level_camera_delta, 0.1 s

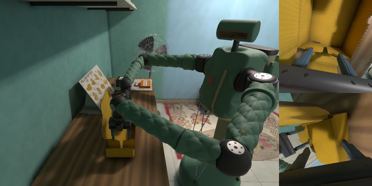R -99 587 894, 0 66 -75, 0 75 66, 92. L -100 604 683, 0 100 1, 100 0 1, 70. Base. Camera 689, 0 44 90, 100 0 0

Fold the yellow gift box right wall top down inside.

R500503497498500500488 L501507501500500500501 B500500500
